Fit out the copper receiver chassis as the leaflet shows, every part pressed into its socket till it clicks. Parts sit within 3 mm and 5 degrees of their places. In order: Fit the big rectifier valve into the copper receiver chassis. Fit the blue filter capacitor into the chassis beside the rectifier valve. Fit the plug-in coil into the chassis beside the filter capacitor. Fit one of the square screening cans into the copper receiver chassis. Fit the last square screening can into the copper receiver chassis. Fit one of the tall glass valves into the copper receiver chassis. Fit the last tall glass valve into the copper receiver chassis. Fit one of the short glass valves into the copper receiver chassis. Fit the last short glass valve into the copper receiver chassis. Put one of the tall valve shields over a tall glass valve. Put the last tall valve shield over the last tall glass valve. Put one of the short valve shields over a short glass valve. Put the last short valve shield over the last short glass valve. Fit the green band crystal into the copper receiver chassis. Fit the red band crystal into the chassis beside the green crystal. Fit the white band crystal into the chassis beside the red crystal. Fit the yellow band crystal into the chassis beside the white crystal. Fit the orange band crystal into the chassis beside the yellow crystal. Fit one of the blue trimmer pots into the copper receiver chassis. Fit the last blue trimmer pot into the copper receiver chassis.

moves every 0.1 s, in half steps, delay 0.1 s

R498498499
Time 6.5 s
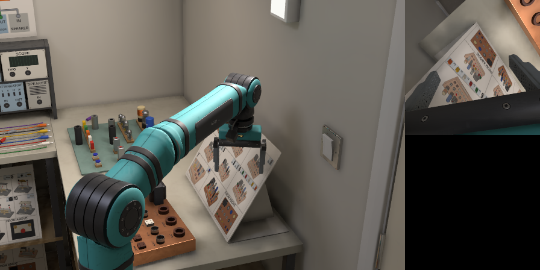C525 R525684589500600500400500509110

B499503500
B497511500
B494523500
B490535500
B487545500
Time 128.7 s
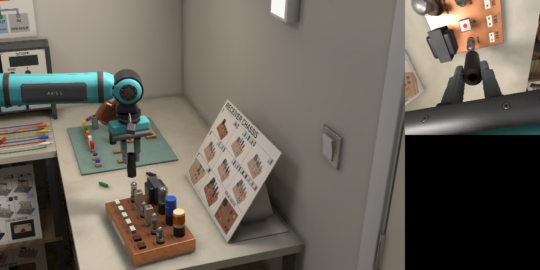C525 R448694618499600500409500459026

hold
hold
hold
hold
R498502499
R498506499
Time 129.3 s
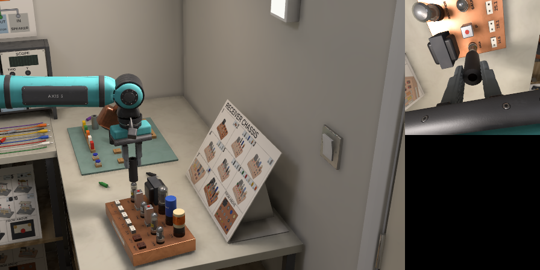C525 R448695618500600500409500459026

R498508499
R498510499
R499512496
R499512496
R497514497
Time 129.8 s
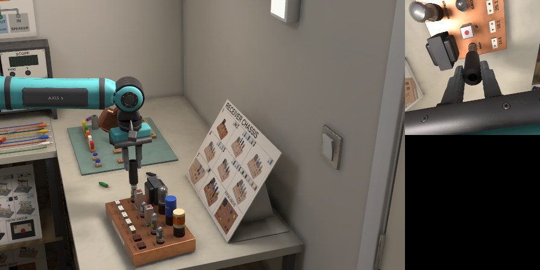C525 R448698617500600500409500459026

R498512499
R498512499
R498512499
R498512499
R498512499
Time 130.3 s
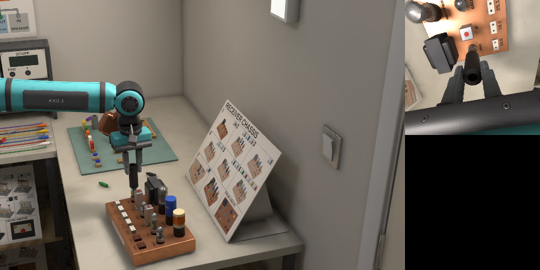C525 R448701618500600500409500459026

R498512499
R499512498
R499512498
R499512498
R498512499
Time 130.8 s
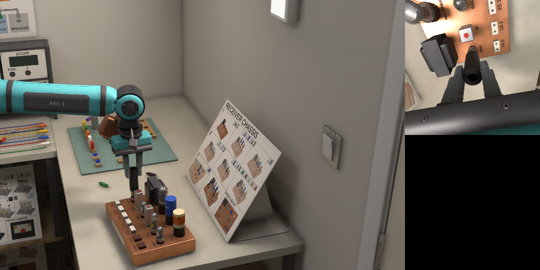C525 R448704618500600500409500459026

R498512499
R498512499
R498512499
R498514499
R497514497
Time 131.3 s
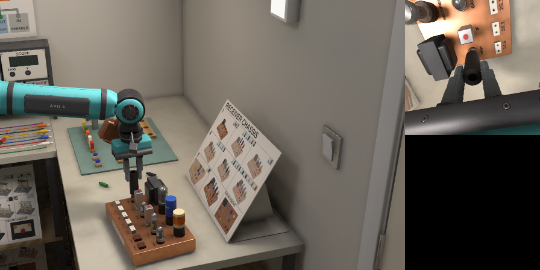C525 R448707618500600500409500459026

R497514497
R498512499
R498512499
R498512499
R499512498
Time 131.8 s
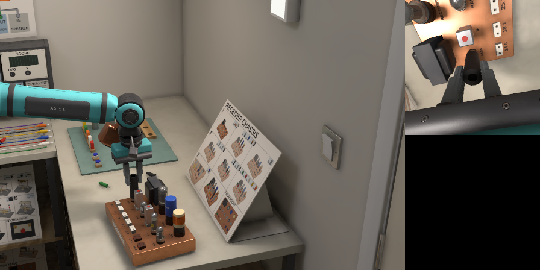C525 R448710618500600500409500459026

R499512498
R499512498
R498512499
R498512499
R498512499
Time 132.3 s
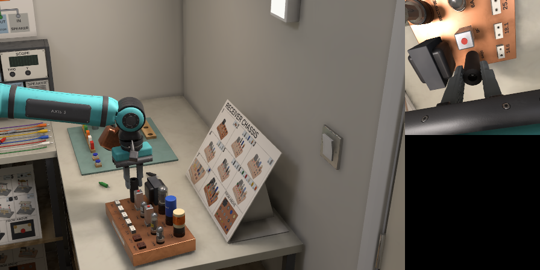C525 R448713618500600500409500459026

R498514499
R499518498
R499524498
R499526498
R498530499
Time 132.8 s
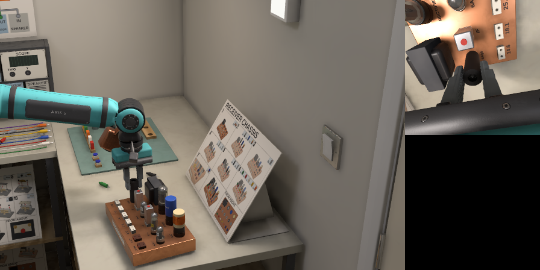C525 R448714617500600500409500459026

R499498498
hold
hold
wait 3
R498498499500500500516
hold
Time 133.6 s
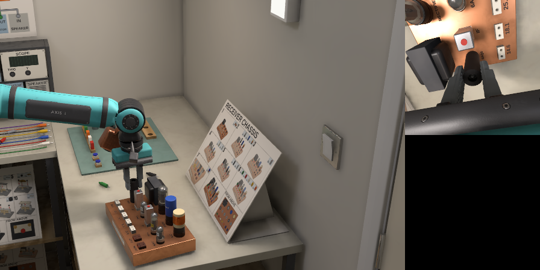C525 R448713617500600500409500459032

hold
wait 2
R498486501
R495470504
R483460526
R465460557
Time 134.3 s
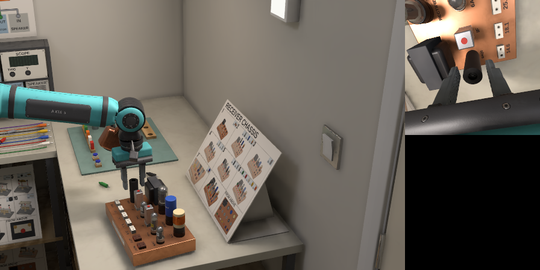C525 R448711618500600500409500459042

R447470587500502500500
R436480605
R433488615
R434494619502502499500
R439498623502504499500
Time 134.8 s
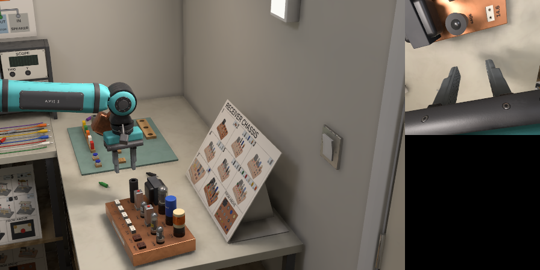C525 R437707637500600499408500460042

R444498626
R452498630
R459498632502502501500
R464498635
R468498635502502501500
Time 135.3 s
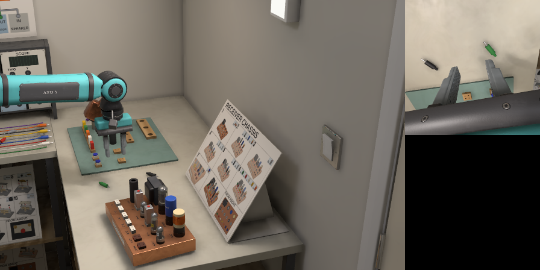C525 R427706663500600499408500462042

R471498637
R470498635502504499500
R473498636
R473498636
R473498636502502501500
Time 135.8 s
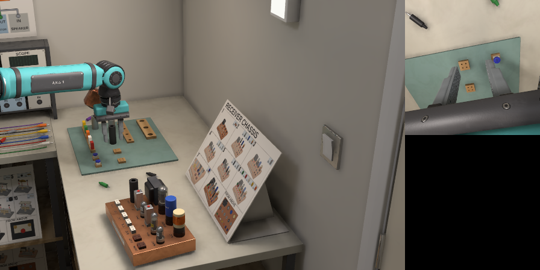C525 R422706691500600499407500464042

R471500637502502501500
R471500637
R471500637502502499500
R473504632
R474510625502502499500
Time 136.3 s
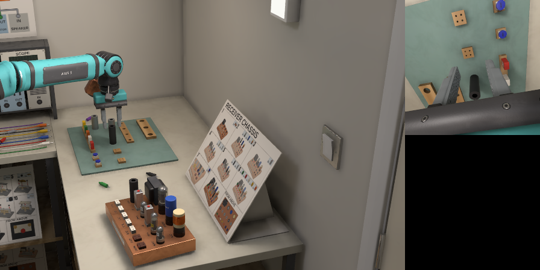C525 R416707719500600500406500465042

R480520600
R486530569501502502500
R492526536
hold
R497504503502500499500
